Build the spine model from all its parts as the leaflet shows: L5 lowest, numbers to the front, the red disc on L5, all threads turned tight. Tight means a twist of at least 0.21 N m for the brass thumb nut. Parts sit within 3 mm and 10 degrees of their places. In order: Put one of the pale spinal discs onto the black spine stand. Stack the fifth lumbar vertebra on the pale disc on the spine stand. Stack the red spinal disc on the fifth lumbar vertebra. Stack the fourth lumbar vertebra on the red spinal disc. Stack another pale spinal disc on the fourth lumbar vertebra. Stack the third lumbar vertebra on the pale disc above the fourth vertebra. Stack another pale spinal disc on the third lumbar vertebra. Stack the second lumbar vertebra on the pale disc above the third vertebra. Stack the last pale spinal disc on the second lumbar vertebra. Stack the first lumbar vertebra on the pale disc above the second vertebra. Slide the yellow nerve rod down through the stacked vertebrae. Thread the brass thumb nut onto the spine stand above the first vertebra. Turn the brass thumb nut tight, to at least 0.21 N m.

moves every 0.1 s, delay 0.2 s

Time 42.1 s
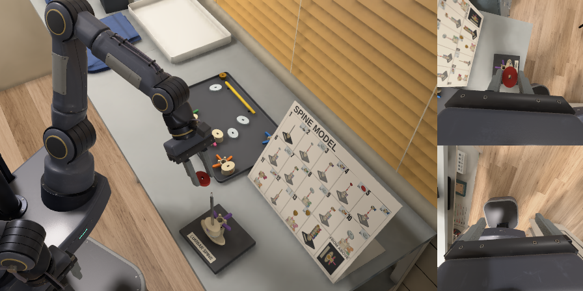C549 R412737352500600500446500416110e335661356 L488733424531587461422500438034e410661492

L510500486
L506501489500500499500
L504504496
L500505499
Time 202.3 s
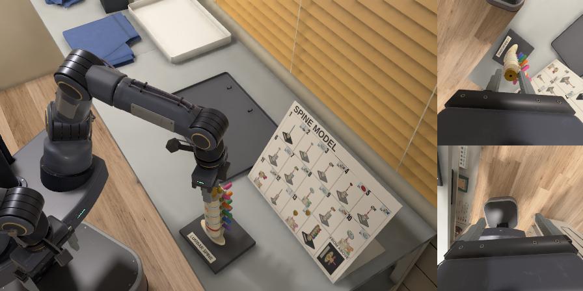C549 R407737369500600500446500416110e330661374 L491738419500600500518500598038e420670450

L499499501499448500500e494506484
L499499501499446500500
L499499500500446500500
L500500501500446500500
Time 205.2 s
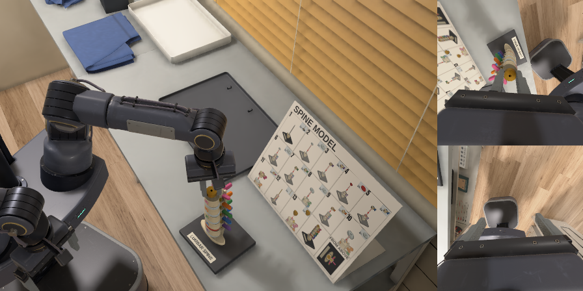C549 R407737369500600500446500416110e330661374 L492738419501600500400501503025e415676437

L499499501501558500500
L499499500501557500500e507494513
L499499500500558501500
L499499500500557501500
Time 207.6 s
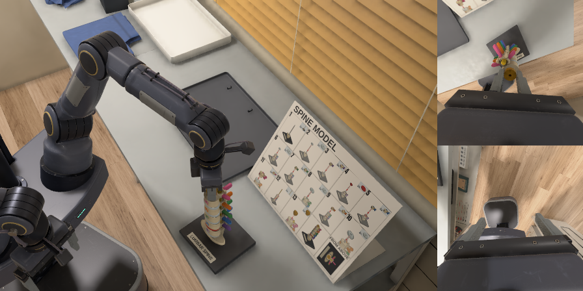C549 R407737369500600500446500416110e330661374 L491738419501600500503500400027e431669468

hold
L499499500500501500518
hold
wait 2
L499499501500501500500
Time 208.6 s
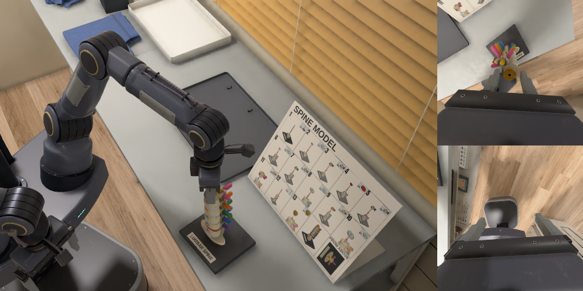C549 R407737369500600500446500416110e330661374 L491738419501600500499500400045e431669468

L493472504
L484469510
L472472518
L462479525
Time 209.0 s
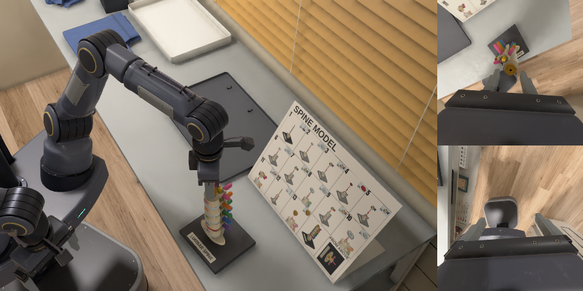C549 R407737369500600500446500416110e330661374 L490731419501600500499500400045e430668469

L455483528
L455488528
L460490525
L470493519
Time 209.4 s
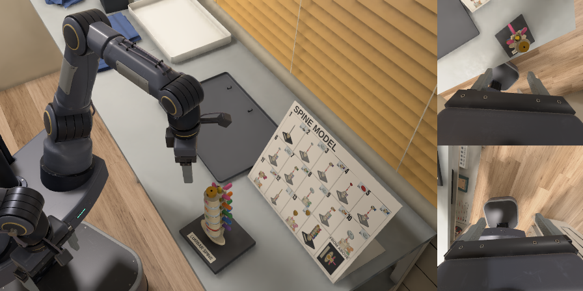C549 R407737369500600500446500416110e330661374 L476721429501600500499500400080e419662483

L479495513
L488497508
hold
hold
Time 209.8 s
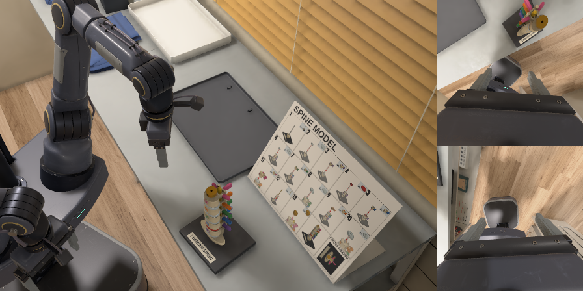C549 R407737369500600500446500416110e331661374 L463718437501600500499500400080e411660496

hold
hold
hold
hold
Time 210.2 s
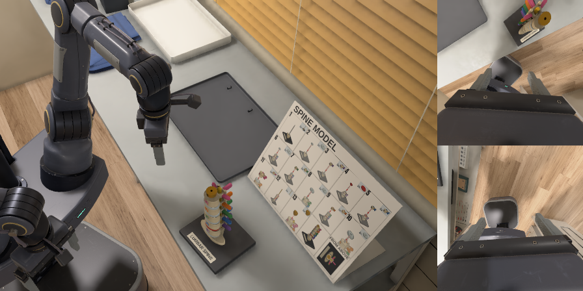C549 R407737369500600500446500416110e331661374 L462718438500600500499500400080e411660497

hold
hold
hold
hold
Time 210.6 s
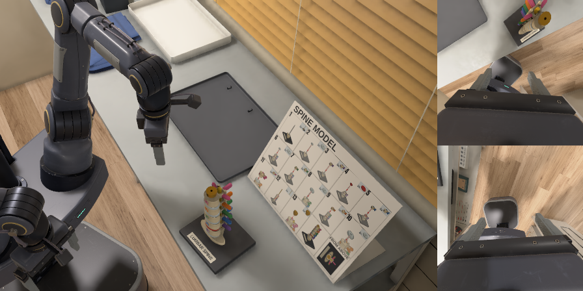C549 R407737369500600500446500416110e331661374 L462718438500600500499500400080e411660497

hold
hold
hold
hold
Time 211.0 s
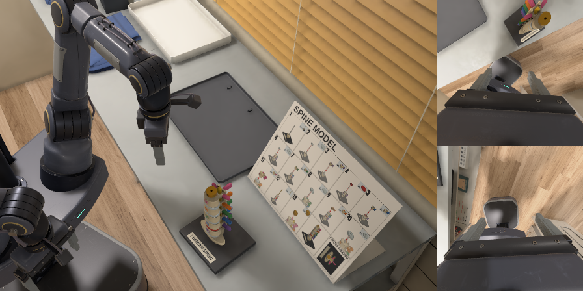C549 R407737369500600500446500416110e331661374 L462718438500600500499500400080e411660497

done
